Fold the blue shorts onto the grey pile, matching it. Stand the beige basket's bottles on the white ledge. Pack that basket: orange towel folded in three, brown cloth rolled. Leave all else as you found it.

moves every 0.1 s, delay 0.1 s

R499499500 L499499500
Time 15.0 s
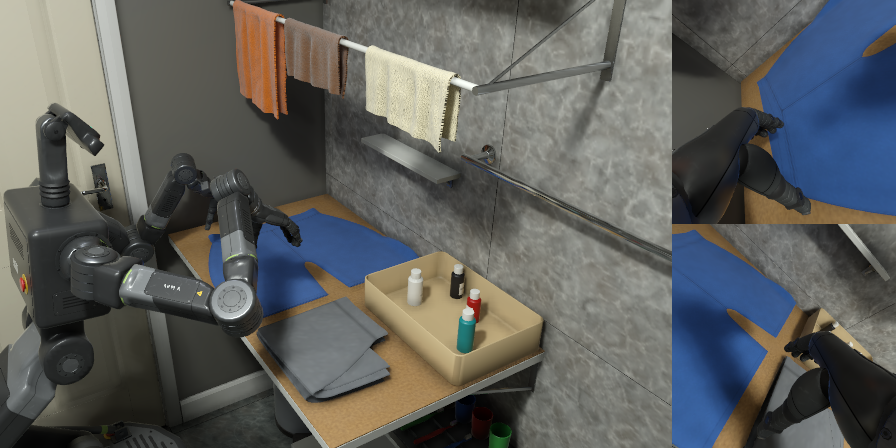C527 R458699607500600500582500558096t515488623i521606624m504606625r487607622l472604602e448688523 L414726694500600500418500442096t515512623i521394624m504394625r487393622l472396602e346739681

B496497498
B487489495
B476479490
B466471486
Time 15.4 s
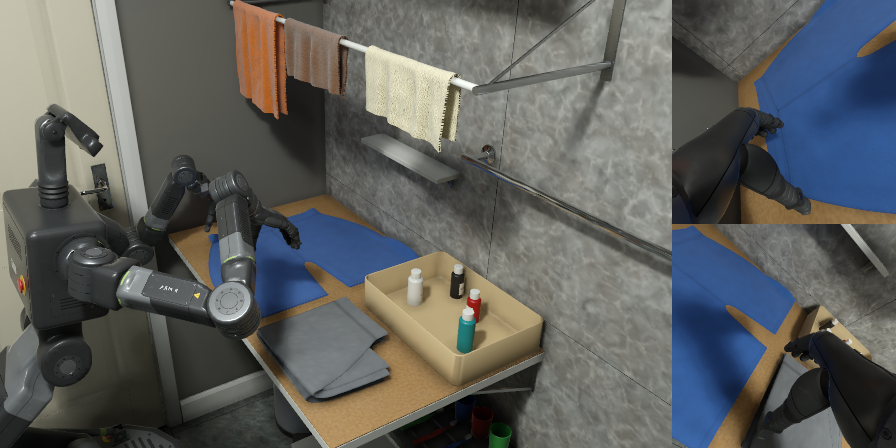C527 R457700603500600499582501557096t515488623i521606624m504606625r487607622l472604602e446688520 L414727690500600499418499443096t515512623i521394624m504394625r487393622l472396602e346739678

B459466483
B458466482
B461468484
B469474487
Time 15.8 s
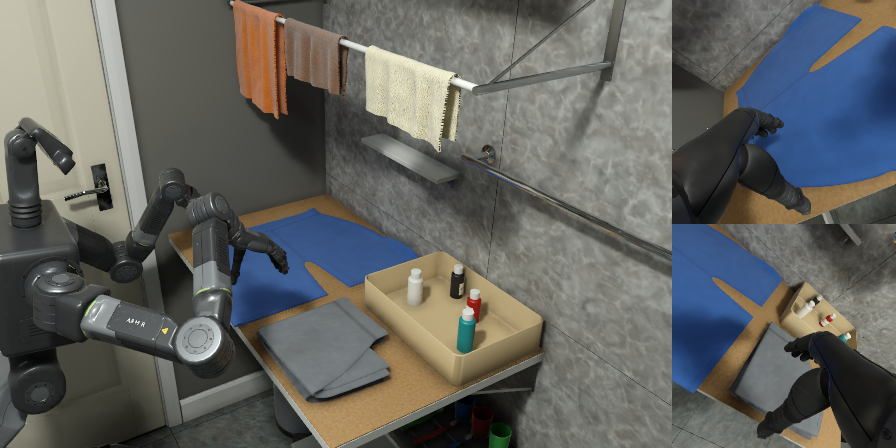C527 R451699571500600501585500552096t515488623i521606624m504606625r487607622l472604602e437688493 L412726661500600500415500447096t515512623i521394624m504394625r487393622l472396602e344739656

B479482491
B491492496
hold
hold
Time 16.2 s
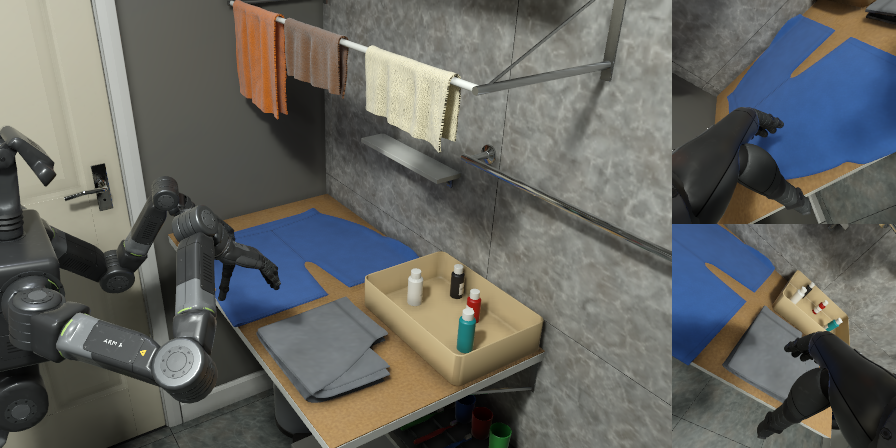C527 R448699559500600501586500551096t515488623i521606624m504606625r487607622l472604602e431688478 L411726650500600500414500449096t515512623i521394624m504394625r487393622l472396602e343739643

hold
hold
hold
hold
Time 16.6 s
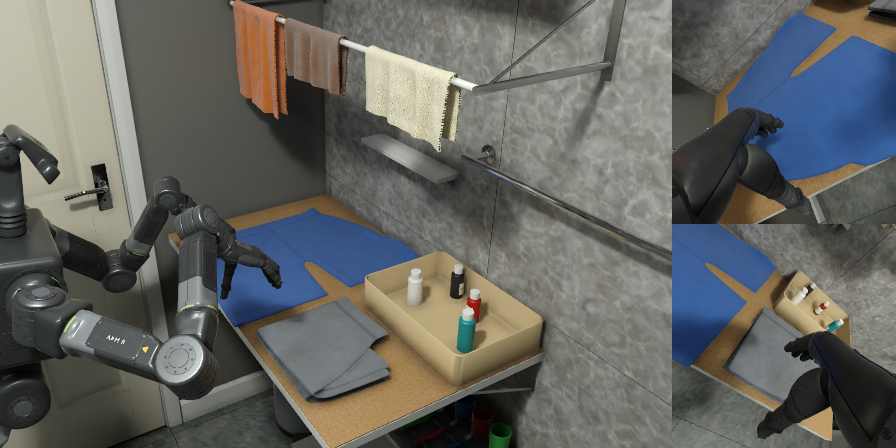C527 R449699560500600500586500551096t515488623i521606624m504606625r487607622l472604602e431688478 L412726650500600500414500449096t515512623i521394624m504394625r487393622l472396602e343739643

hold
hold
R498497500 L499497500
R498491499e498492499 L498491500e499493498
